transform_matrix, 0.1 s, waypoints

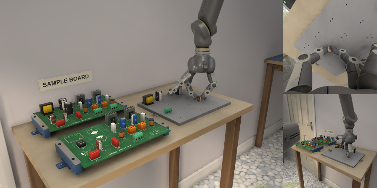R 373 -381 31, 0 0 -100, 100 10 0, 14, tips 0 -20 176, 30 125 157, 0 17 178, -30 119 162. Base. Camera 395 658 404, 21 -92 -34, -98 -21 -2
matrix: -0.095 0.995 0.002 0.373 0.995 0.095 -0.003 -0.381 -0.003 0.002 -1.000 0.031; gripper: 0.014; thumb: 0.000 -0.020 0.176; index: 0.030 0.125 0.157; middle: 0.000 0.017 0.178; ring: -0.030 0.119 0.162
base: 0.000 0.000 0.000

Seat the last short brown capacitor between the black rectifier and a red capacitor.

matrix: -0.096 0.995 0.002 0.373 0.995 0.096 -0.003 -0.381 -0.003 0.002 -1.000 0.033; gripper: 0.000; thumb: 0.000 -0.015 0.174; index: 0.030 0.120 0.161; middle: 0.000 0.009 0.175; ring: -0.030 0.122 0.159
